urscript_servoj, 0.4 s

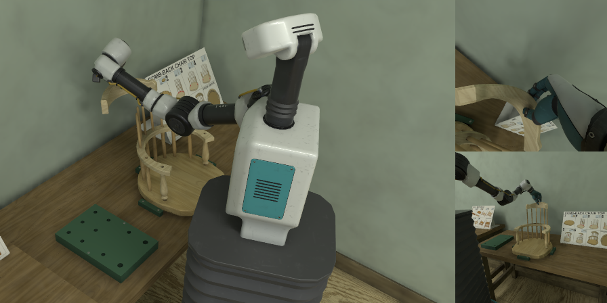R joints 50 25 57 -14 -80 0, 565 -571 354, -29 -39 -87, 88 -47 -8, 15, tips 16 29 124, 24 59 126, 6 59 125, -10 43 56, -22 41 51. Torso joints 436. Base. Camera 19 885 1244, 7 -80 -60, -98 -17 12
servoj([0.8796, 0.4411, 0.9936, -0.2452, -1.4003, 0.0059])
rq_move(216)
set_thumb([0.016, 0.029, 0.124])
set_index([0.024, 0.059, 0.126])
set_middle([0.006, 0.059, 0.125])
set_ring([-0.010, 0.043, 0.056])
set_little([-0.022, 0.041, 0.051])
set_torso([0.436])
set_base([0.000, 0.000, 0.0000])

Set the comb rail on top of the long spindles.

servoj([0.5655, 0.6726, 1.5719, 0.0953, -1.6749, -0.0295])
rq_move(255)
set_thumb([0.016, 0.050, 0.117])
set_index([0.022, 0.048, 0.122])
set_middle([0.005, 0.051, 0.122])
set_ring([-0.011, 0.043, 0.056])
set_base([0.000, 0.000, 0.0001])
